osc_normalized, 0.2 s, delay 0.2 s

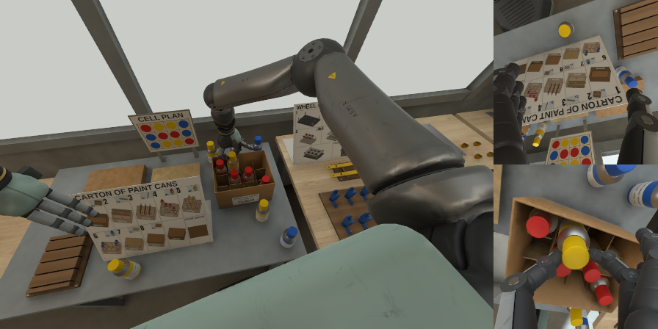R 638 -141 196, 6 -9 -99, 27 -96 10, 28, tips 0 -24 145, 23 79 144, 0 21 146, -23 88 141. L 440 341 375, -1 0 -100, 50 86 -1, 126, tips 0 76 145, 23 -74 147, 0 -74 147, -23 -74 147. Base. Camera 127 -23 803, 57 -21 -79, -34 -94 0

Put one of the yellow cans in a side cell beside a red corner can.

[-0.001, 0.002, -0.088, 0.000, 0.000, 0.000, 0.79, 0.000, 0.000, 0.000, 0.000, 0.000, 0.000, 0.000, 0.000, 0.000, 0.000, 0.000, 0.000, 0.000, 0.000, 0.000, 0.000, 0.000, 0.000, -1.00, 0.000, 0.000, 0.000, 0.000, 0.000, 0.000, 0.000, 0.000, 0.000, 0.000, 0.000, 0.000, 0.000, 0.000, 0.000]
